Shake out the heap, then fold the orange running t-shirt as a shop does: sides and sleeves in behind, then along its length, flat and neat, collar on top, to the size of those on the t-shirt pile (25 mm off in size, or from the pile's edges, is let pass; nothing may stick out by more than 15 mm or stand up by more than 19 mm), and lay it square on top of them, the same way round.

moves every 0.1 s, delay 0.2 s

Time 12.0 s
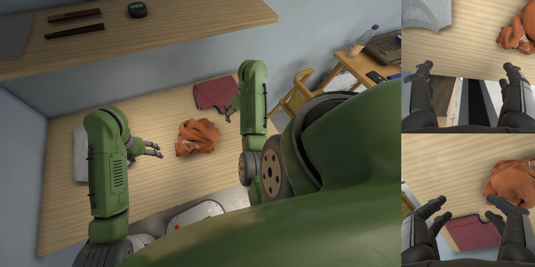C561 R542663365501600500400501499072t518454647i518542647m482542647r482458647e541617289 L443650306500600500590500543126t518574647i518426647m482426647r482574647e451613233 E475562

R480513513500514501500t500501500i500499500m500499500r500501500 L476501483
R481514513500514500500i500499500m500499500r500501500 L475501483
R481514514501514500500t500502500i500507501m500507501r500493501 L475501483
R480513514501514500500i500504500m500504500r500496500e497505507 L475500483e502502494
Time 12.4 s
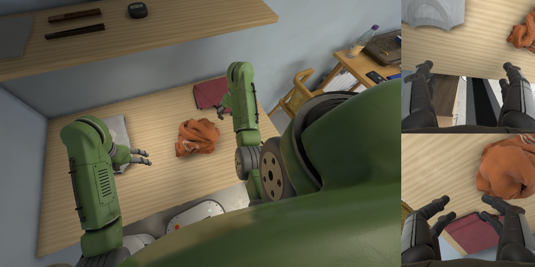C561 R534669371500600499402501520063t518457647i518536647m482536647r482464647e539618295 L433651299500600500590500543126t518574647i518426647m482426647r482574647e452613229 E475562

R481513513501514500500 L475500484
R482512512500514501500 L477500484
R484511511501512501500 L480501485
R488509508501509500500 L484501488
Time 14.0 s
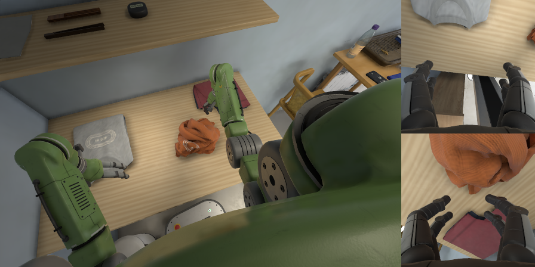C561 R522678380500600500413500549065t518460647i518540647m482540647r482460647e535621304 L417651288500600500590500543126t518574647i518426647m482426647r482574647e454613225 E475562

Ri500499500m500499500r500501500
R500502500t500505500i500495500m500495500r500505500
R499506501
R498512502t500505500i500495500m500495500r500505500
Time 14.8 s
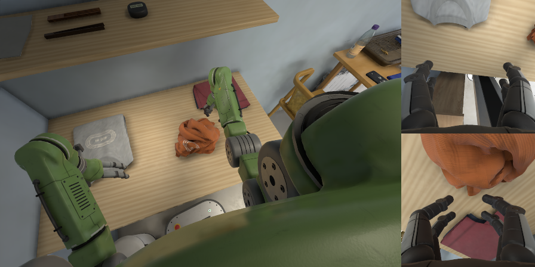C561 R521685381500600499413501549045t518468646i518530646m482530646r482470646e535623306 L417651289500600500590500543126t518574647i518426647m482426647r482574647e454613225 E475562

R498522501i500509502m500509502r500491502
R498523499
R498523499t500499500
R499521498
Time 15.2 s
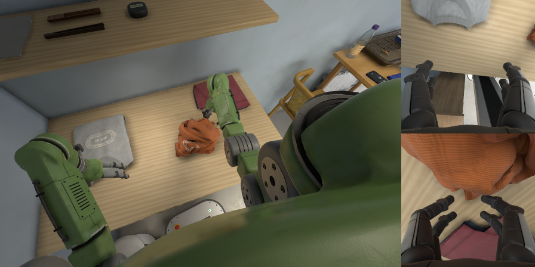C561 R520695382500600499413501549051t518467647i518533647m482533647r482467647e534626307 L417651288500600500590500543126t518574647i518426647m482426647r482574647e454613225 E475562

R499518498
R499514498
R499509499
R500504499
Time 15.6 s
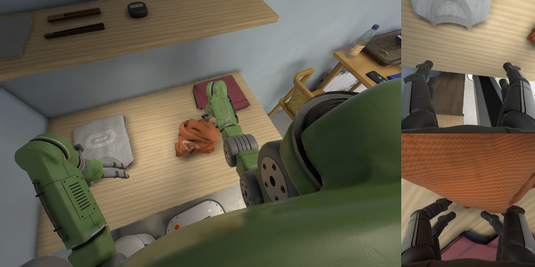C561 R519704382500600500413501549052t518466647i518534647m482534647r482466647e534628307 L417651288500600500590500543126t518574647i518426647m482426647r482574647e454613225 E475562

hold
hold
hold
Rt500505500i500495500m500495500r500505500
hold
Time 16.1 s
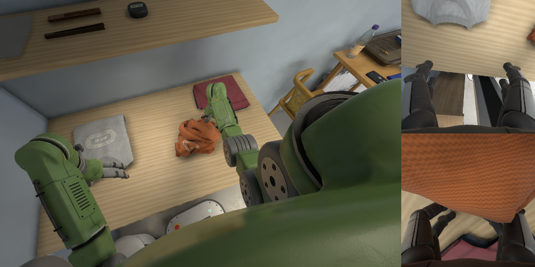C561 R519704382500600500413500549051t518466647i518534646m482534647r482466647e534628307 L417651289500600500590500543126t518574647i518426647m482426647r482574647e454613225 E475562

Rt500505500m500495500r500505500
Rt500505500i500495500m500495500r500505500
Rt500505500i500495500m500495500r500505500
Rt500505500m500495500r500505500
Rt500505500i500495500m500495500r500505500
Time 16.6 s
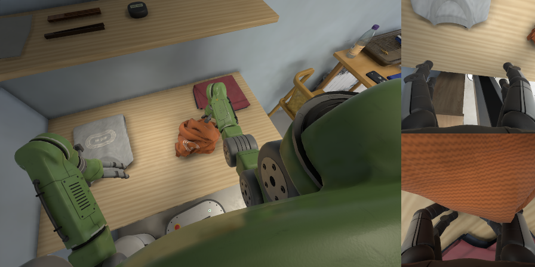C561 R519704382500600500413500549040t518473647i518529646m482528647r482472647e534628307 L417651289500600500590500543126t518574647i518426647m482426647r482574647e454613225 E475562

Rt500505500m500495500r500505500
Rt500505500i500496500m500495500r500505500
Rt500505500i500496500m500495500r500505500
Rt500505500i500496500m500495500r500505500
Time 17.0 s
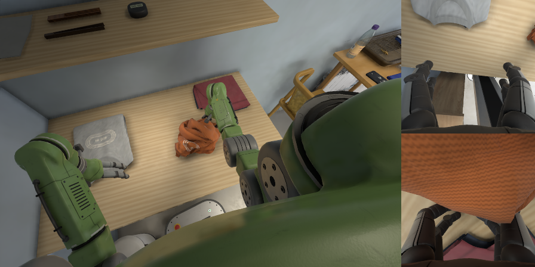C561 R519705382500600500413500549030t518479647i518525646m482522647r482478647e534628307 L417651289500600500590500543126t518574647i518426647m482426647r482574647e454613225 E475562

Rt500505500i500496501m500495500r500505500
Rt500505500i500496501m500495500r500505500
Rt500505500i500496500m500495500r500505500
Rt500505500i500495500m500495500r500505500
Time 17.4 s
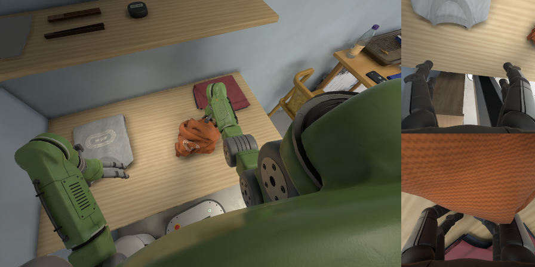C561 R519704382500600500413500549020t518485647i518521646m482516647r482484647e534628307 L417651289500600500590500543126t518574647i518426647m482426647r482574647e454613225 E475562

Rt500505500i500495500m500495500r500505500
Rt500505500i500495500m500495500r500505500
Rt500505500i500495500m500495500r500505500
Rt500506500i500495500m500495500r500505500
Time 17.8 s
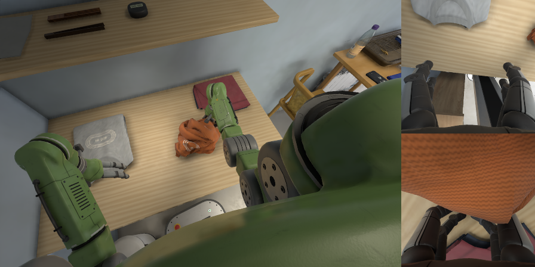C561 R519704382500600500413500549009t518491647i518516646m482511647r482489647e534628307 L417651289500600500590500543126t518574647i518426647m482426647r482574647e454613225 E475562

Rt500506500i500495500m500494500r500506500
Rt500507499i500499500m500494500r500506500
Rt500503498m500493499r500507499
Rt500517491i500478490m500478488r500522488
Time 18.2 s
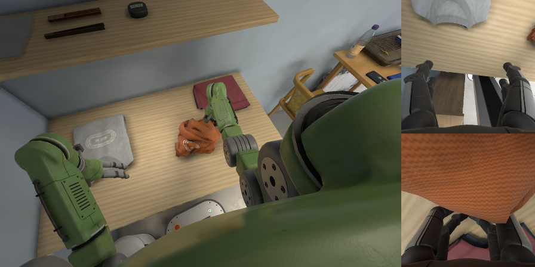C561 R519704382500600500413500549005t518494648i518515647m482507648r482493648e534628308 L417651289500600500590500543126t518574647i518426647m482426647r482574647e454613226 E475562

Rt500529481i500460476m500462472r500538472
Rt500537473i500450462m500452456r500548456
Rt500536473m500453458r500547458
Ri500451463
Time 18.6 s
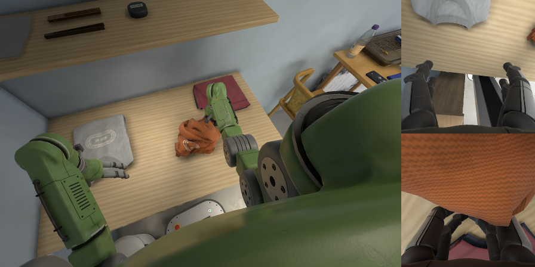C561 R519705382500600500413500549002t519497647i518515646m482504647r482496647e534628307 L417651289500600500590500543126t518574647i518426647m482426647r482574647e454613225 E475562

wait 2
R501495500
R502489500
R503482500
R503477501
R504471501
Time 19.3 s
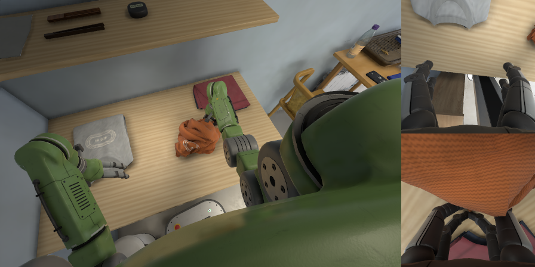C561 R520701382500600500413500549002t519497647i518515646m482504647r482496647e534627307 L417651288500600500590500543126t518574647i518426647m482426647r482574647e454613225 E475562

R504468501
R505466501502501500500
R505466500503501500500
R505466500505500501500
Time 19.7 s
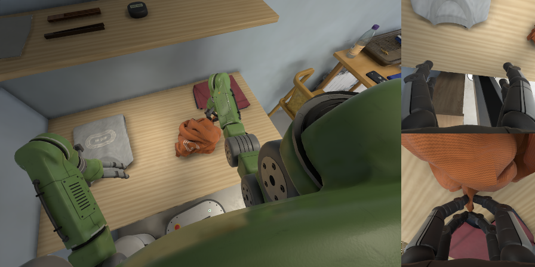C561 R522688383500600501413499549002t519497647i518515646m482504647r482496647e535625306 L417651288500600500590500543126t518574647i518426647m482426647r482574647e454613225 E475562

R505466500506500501500
R505467499506500500500
R504467499505500500500e502490493 Le500501500
R504467500505500500500
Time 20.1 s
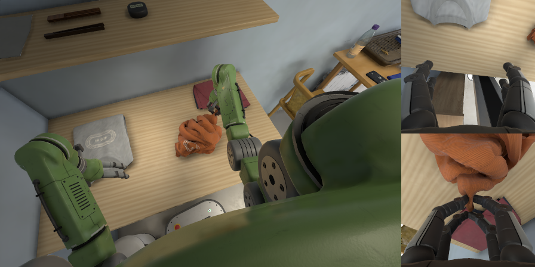C561 R524674383499600510413494549002t519497647i518515646m482504647r482496647e536623302 L417651288500600500590500543126t518574647i518426647m482426647r482574647e454613225 E475562

R505467500506500500500 L500499499
R505468499506500501500
R505466499506500501500
R505466499505500500500
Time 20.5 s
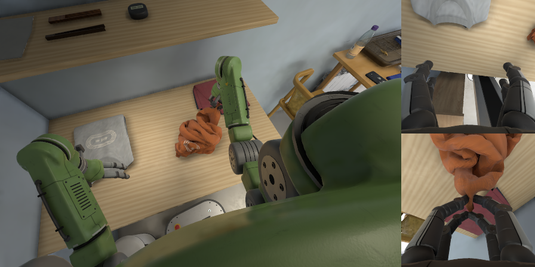C561 R525661383498598518413489548002t519497647i518515647m482504647r482496647e537621298 L417652288500600500590500543126t518574647i518426647m482426647r482574647e454614225 E475562

R505467499505500500500
R505467499506500501500
R505468499506500501500
R504470498505500500500
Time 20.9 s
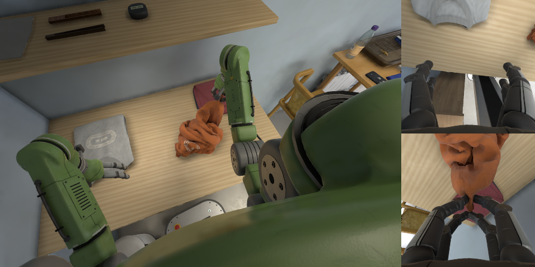C561 R527647384497596527413485547002t519497647i518515647m482504647r482496647e538618297 L417652288500600500590500543126t518574647i518426647m482426647r482574647e454614225 E475562

R504474498504500500500
R503480499503500500500
R502486499502500500500
R501492499
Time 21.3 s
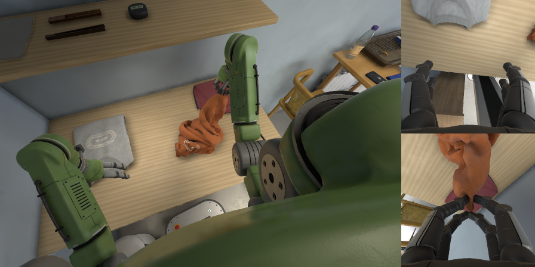C561 R529636384497594533413481546002t519497647i518515647m482504647r482496647e538615297 L417652289500600500590500543126t518574647i518426647m482426647r482574647e454614226 E475562

hold
hold
hold
hold
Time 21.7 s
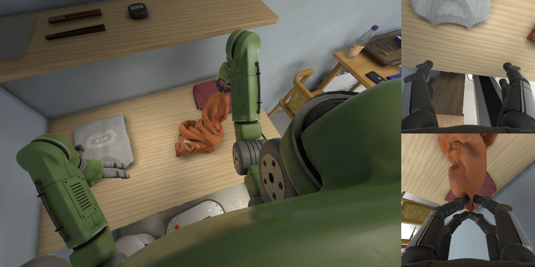C561 R529634384497594534413481546002t519497647i518515647m482504647r482496647e538614297 L417652288500600500590500543126t518574647i518426647m482426647r482574647e454614225 E475562

hold
hold
hold
hold
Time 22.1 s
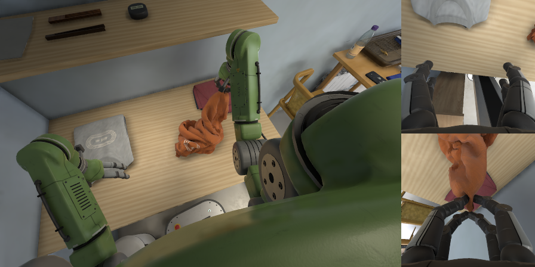C561 R529634384497594534413481546002t519497647i518515647m482504647r482496647e538614297 L417652288500600500590500543126t518574647i518426647m482426647r482574647e454614225 E475562

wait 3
B499499499
B491496496
B479489490
R503499497501500501500 B465482484
B455477479
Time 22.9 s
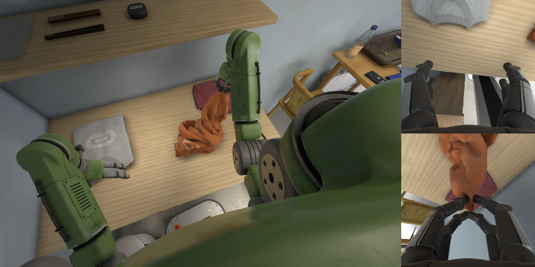C561 R530634383498594533413482546002t519497647i518515647m482504647r482496647e542614294 L417652288500600499590500543126t518574647i518426647m482426647r482574647e457614223 E475562

L508496495501500501500 B449475477
B449475477
B454478479
L495502503 B465483484
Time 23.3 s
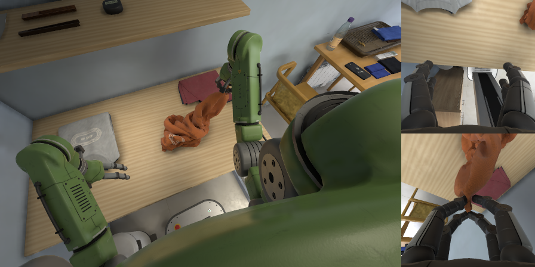C561 R530634383497594534413480546002t519497647i518515647m482504647r482496647e541615294 L417651288500600500590500543126t518574647i518426647m482426647r482574647e456614223 E475562

B479490490
hold
hold
hold
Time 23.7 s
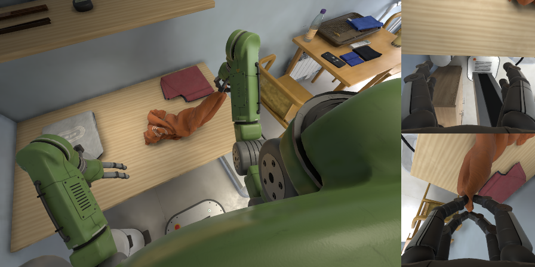C561 R528634385496594535413480546002t518497647i518515647m482504647r482496647e535615299 L415651289499600501590500543126t518574647i518426647m482426647r482574647e451614228 E475562

hold
hold
R505497495
hold
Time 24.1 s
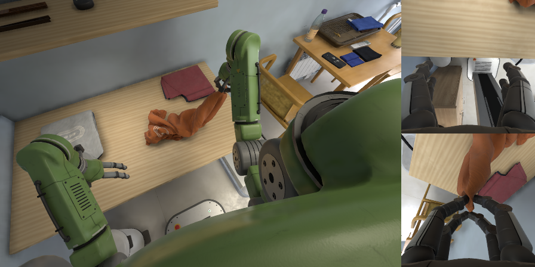C561 R530635383497594534413481546002t518497647i518515647m482504647r482496647e540614295 L417652288500600500590500543126t518574647i518426647m482426647r482574647e455614224 E475562

hold
hold
hold
hold
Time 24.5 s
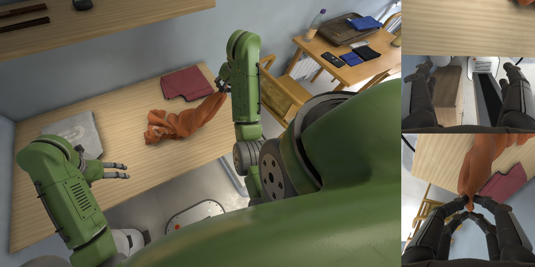C561 R529634384497594534413480546002t518497647i518515647m482504647r482496647e538615297 L416652289500600500590500543126t518574647i518426647m482426647r482574647e453614226 E475562

hold
hold
hold
hold
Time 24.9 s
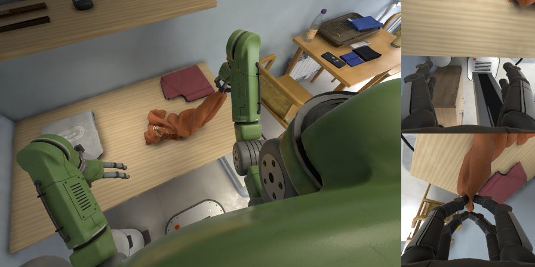C561 R529634384497594534413480546002t518497647i518515647m482504647r482496647e539615296 L417652288500600500590500543126t518574647i518426647m482426647r482574647e454614225 E475562

hold
hold
hold
hold
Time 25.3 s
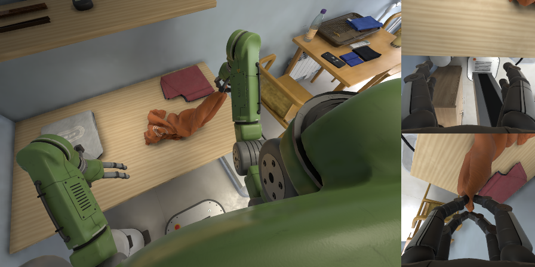C561 R529634384497594534413480546002t518497647i518515647m482504647r482496647e538615296 L417652289500600500590500543126t518574647i518426647m482426647r482574647e454614225 E475562

R496493498502500501500
R490487499503499501500
R483479500505498502500
R477472500507498503500i500450463
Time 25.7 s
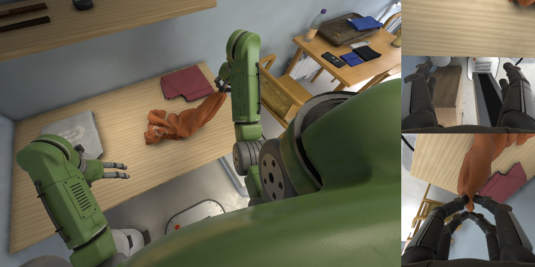C561 R528632384496593536413479546002t518497647i518515647m482504647r482496647e538614296 L417652288500600500590500543126t518574647i518426647m482426647r482574647e454614225 E475562

R473465499509498503500
R471461499509498504500
R471458498510497504500
R471458498510497504500
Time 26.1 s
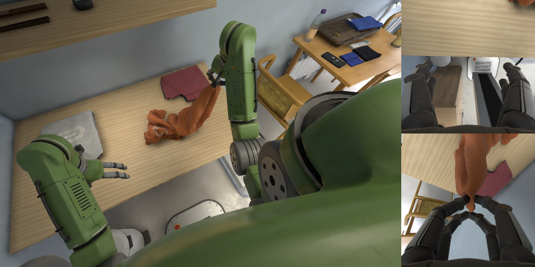C561 R518620384492589545413472540002t518497646i518515647m482504647r482496647e535612297 L417652288500600500590500543126t518574647i518426647m482426647r482574647e454614225 E475562

R473457498510497504500
R475457498510497504500
R477457497511497504500
R478456495511497504500
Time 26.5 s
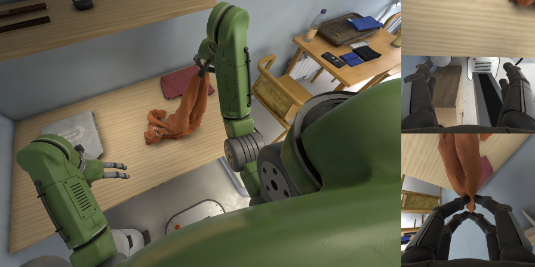C561 R506602384485581557413462532002t518498646i518515647m482504647r482496647e531608300 L417652288500600500590500543126t518574647i518426647m482426647r482574647e454614225 E475562

R480455494510498505500
R481455494509498505500
R483455494508498505500e485485513
R483453494508499505500e484484515
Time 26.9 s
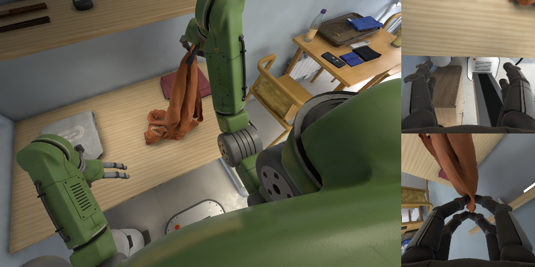C561 R496584383478570568415452523002t518498646i518515647m482504647r482496647e526603303 L417652288500600500590500543126t518574647i518426647m482426647r482574647e454614225 E475562

R484453494508499505500
R485452494508499505500
R486452493508499505500e484477512
R487451493508499505500e483477513
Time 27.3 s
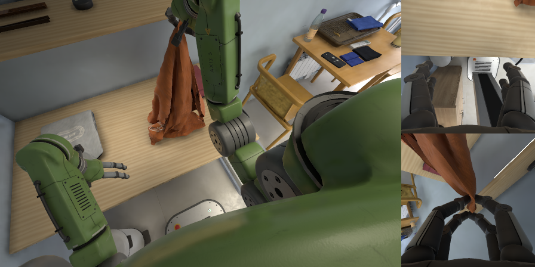C561 R489564381473561575418445515002t518498646i518516647m482504647r482496647e520595308 L417652288500600500590500543126t518574647i518426647m482426647r482574647e454614225 E475562

R487451493508498505500
R488451493508499505500i500449462
R490451493508499505500
R491451493508499505500
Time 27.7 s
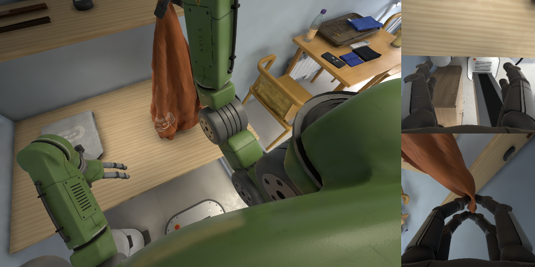C561 R483543379468550580422438507001t518498646i518516647m482504647r482496647e513584312 L417652288500600500590500543126t518574647i518426647m482426647r482574647e454614225 E475562

R492451493507499505500
R493451492506499505500
R494450492507498505500
R494451492507498505500t500533475
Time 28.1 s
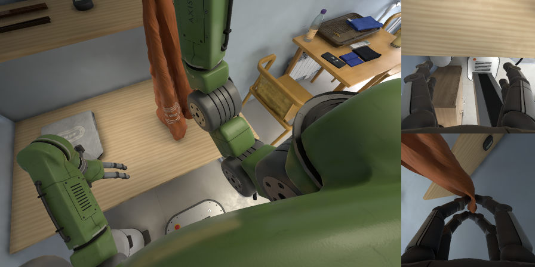C561 R478522377464540584426432500001t518498646i518516647m482504647r482496647e508571314 L417652288500600500590500543126t518574647i518426647m482426647r482574647e454614225 E475562

R495451492507499505500
R496451492506499505500
R497455492506499504500t501533475e497471497 Le500501501
R498461493506499504500
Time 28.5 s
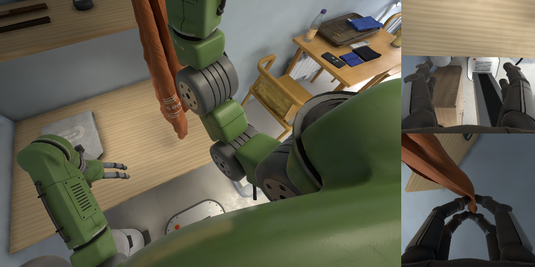C561 R475501375460530587431428493001t518499646i518516647m482504647r482496647e504557316 L417652288500600500590500543126t518574647i518426647m482426647r482574647e454614225 E475562

R499470494505499504500
R500479496
R501489498
hold
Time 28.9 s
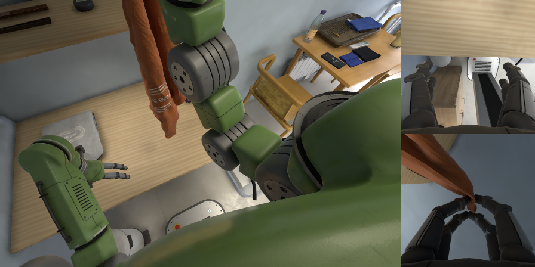C561 R474487373458522588435425487001t518499646i518516648m482504647r482496647e503549315 L417653288500600500590500543126t518574647i518426647m482426647r482574647e454615225 E475562

hold
R501499498501500501500
hold
hold
